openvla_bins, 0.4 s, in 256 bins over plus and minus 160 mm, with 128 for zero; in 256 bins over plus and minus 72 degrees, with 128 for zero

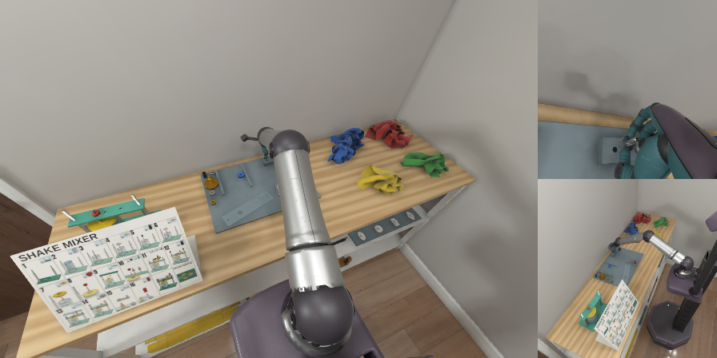R -10 -123 1118, 0 66 75, 12 -75 65, 8, tips 18 30 107, 18 62 108, 6 44 63, -10 43 56, -22 42 51. Base. Camera 833, 0 -66 -75

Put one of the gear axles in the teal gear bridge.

70 144 95 128 122 121 0 128 128 128 128 128 128 128 128 128 128 128 128 128 128 128 128 128 128
